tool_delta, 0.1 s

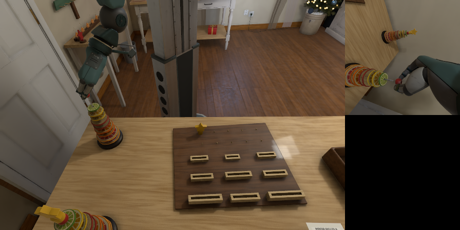R -296 322 431, -59 81 6, -10 0 -99, 8, tips 15 30 125, 15 61 126, 7 44 68. Base. Camera 564, -5 71 70, 100 7 0

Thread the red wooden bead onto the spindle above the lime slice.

R504501505500500500492t501505499i500495499m500500500 B500500500
